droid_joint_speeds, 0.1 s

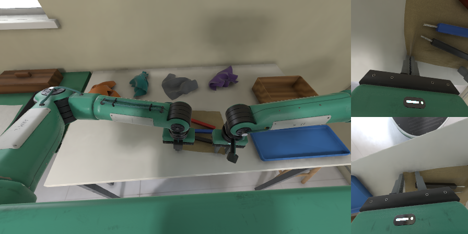R joints 86 53 -110 137 -109 76 -87, 366 -202 19, 0 0 -100, 11 99 0, 32. L joints 73 15 -94 116 71 -90 95, 390 -28 13, 0 1 -100, -11 -99 -1, 2. Torso joints 568. Head -3 53. Camera 129 -5 570, 60 -3 -80, -5 -100 0

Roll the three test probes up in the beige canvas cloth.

[0.04, 0.01, 0.04, 0.01, 0.07, 0.03, -0.03, 0.71, 0.00, 0.00, 0.00, -0.01, 0.00, 0.00, 0.00, 0.95, 0.000, 0.00, 0.00]
